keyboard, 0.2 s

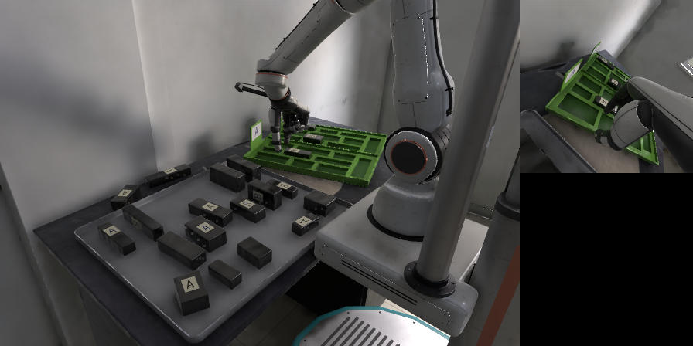R 74 473 1123, -1 100 1, 47 -1 88, 26, tips 21 34 177, 22 100 178, 9 62 105, -14 57 94, -31 56 84. Camera 573, 0 46 89, 100 0 0

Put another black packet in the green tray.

> a35 r8 s46 e1 x1
